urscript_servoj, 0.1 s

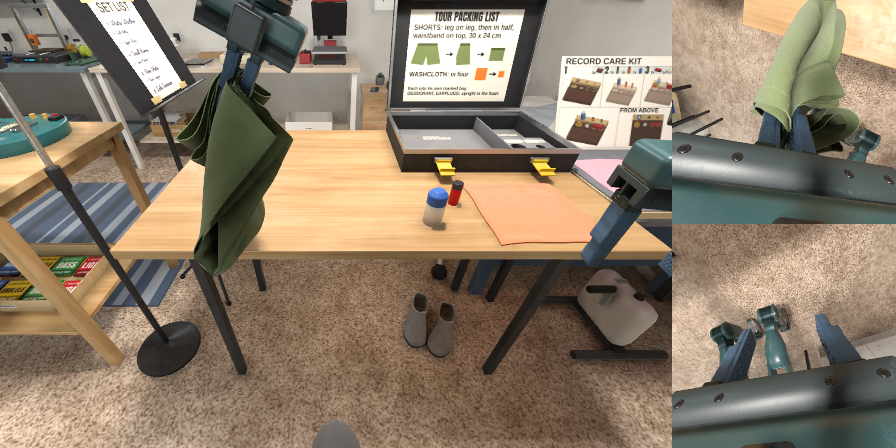R joints 93 73 -62 120 -72 115 -118, 341 -320 981, 0 1 -100, -18 -98 -1, 68. L joints 131 4 -119 57 115 -113 38, 517 138 1091, 1 47 -89, 0 -89 -47, 8. Torso joints 262. Base. Head 0 38. Camera 116 0 1203, 79 0 -62, 0 -100 0
servoj([1.6194, 1.2667, -1.0782, 2.0883, -1.2574, 2.0153, -2.0600]) # right
rq_move(97) # right
servoj([2.2900, 0.0756, -2.0838, 0.9887, 2.0080, -1.9740, 0.6554]) # left
rq_move(236) # left
set_torso([0.262])
set_base([0.000, 0.000, 0.0000])
set_head([0.0003, 0.6628])

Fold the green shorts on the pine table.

servoj([1.6240, 1.2730, -1.0953, 2.0946, -1.2616, 2.0024, -2.0631]) # right
servoj([2.2749, 0.0934, -2.0892, 1.0466, 2.0068, -1.9389, 0.6931]) # left
rq_move(246) # left
set_torso([0.281])
set_head([0.0018, 0.6621])
